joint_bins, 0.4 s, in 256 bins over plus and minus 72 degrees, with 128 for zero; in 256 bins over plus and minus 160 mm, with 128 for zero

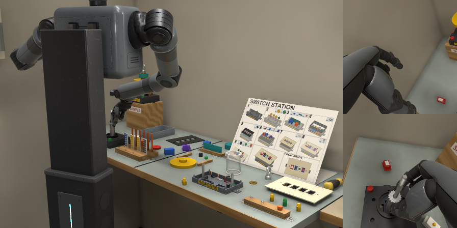R joints 51 0 -77 61 45 -37 42, 491 244 106, -28 21 -94, 75 65 -8, 9, tips 17 28 123, 25 62 125, 6 45 64, -14 43 57. L joints 13 63 -1 129 38 -105 68, 512 385 440, 1 -1 -100, -78 -63 0, 52, tips 17 0 123, 28 -93 125, 6 -44 75, -13 -40 66. Torso joints 896. Base. Camera -1151 -834 581, 89 41 -21, 42 -91 -1

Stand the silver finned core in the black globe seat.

128 127 128 127 128 129 128 0 128 123 130 128 134 130 128 128 129 128 128 129 128 128 128 128 128 128 128 139 128 128 128 128 128 128 128 128 128 128 128 128 128 128 128 128
